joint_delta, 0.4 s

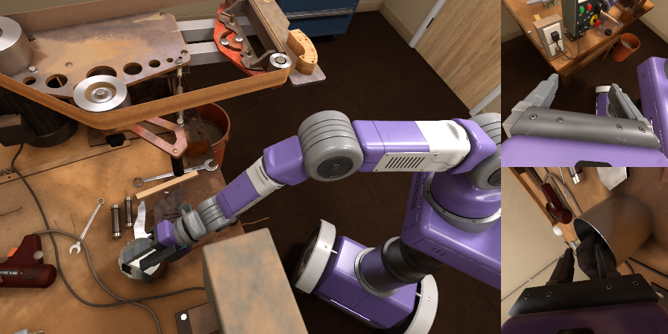R joints 58 65 -5 66 148 31 121, 460 -726 828, 69 -55 -47, -15 52 -84, 41. L joints -11 25 -10 109 41 55 63, 428 24 1112, -3 -75 -67, -100 4 0, 94. Torso joints 282. Camera 542 -491 1567, -51 -13 -85, -44 89 13

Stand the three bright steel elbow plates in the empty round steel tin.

R514431503584484518500513
